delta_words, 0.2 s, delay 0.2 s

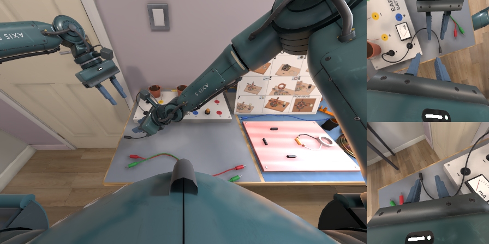R -178 376 310, -77 61 19, 24 0 97, 36. L -242 283 366, 33 93 -16, -50 3 -87, 36. Base. Head 0 49. Camera 440, 0 75 66, 100 0 0

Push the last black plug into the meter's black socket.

R left 39 down 25 away 1 tipright 1 L left 17 up 3 near 30 tipnear 6 ccw 21 tipright 16 B500500500
